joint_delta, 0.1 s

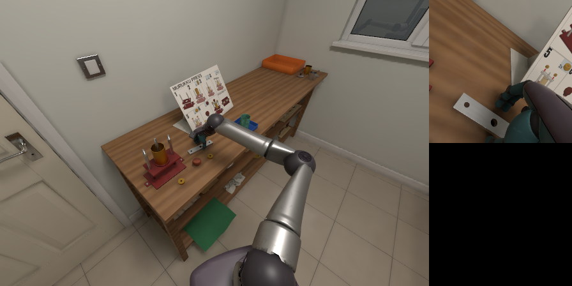R joints 45 86 95 85 -99 60 21, 676 35 23, 0 0 -100, 93 37 0, 49, tips 15 15 124, 24 78 126, 6 78 125, -9 40 66, -21 39 60. Torso joints 620. Base. Camera 23 131 651, 70 -19 -68, -26 -97 0

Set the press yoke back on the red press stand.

R502509492505490491504501t500499500i500500500r500500499l500500499 B500500500
